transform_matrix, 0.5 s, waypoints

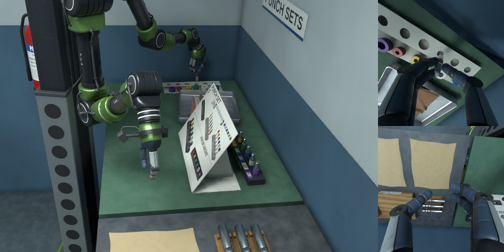R 307 -477 1138, 0 0 -100, -37 93 0, 34, tips 0 -26 146, 12 25 147, -12 25 147. L 372 737 918, 0 0 -100, 77 64 0, 4, tips 0 10 145, 12 -13 146, -12 -10 146. Base. Camera 453 -1310 1798, -5 85 -52, 100 8 4
right matrix: -0.928 -0.372 -0.003 0.307 -0.372 0.928 -0.004 -0.477 0.004 -0.003 -1.000 1.138; gripper: 0.034; thumb: 0.000 -0.026 0.146; index: 0.012 0.025 0.147; middle: -0.012 0.025 0.147
left matrix: -0.642 0.766 -0.005 0.372 0.766 0.642 0.004 0.737 0.006 -0.001 -1.000 0.918; gripper: 0.004; thumb: 0.000 0.010 0.145; index: 0.012 -0.013 0.146; middle: -0.012 -0.010 0.146
base: 0.000 0.000 0.000

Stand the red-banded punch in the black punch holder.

right matrix: -0.928 -0.372 -0.003 0.307 -0.372 0.928 -0.003 -0.477 0.004 -0.002 -1.000 1.138; middle: -0.012 0.026 0.147
left matrix: -0.539 0.842 -0.001 0.387 0.842 0.539 0.005 0.705 0.005 0.002 -1.000 0.953; gripper: 0.000; thumb: 0.000 -0.002 0.140; index: 0.012 -0.002 0.142; middle: -0.012 -0.002 0.142
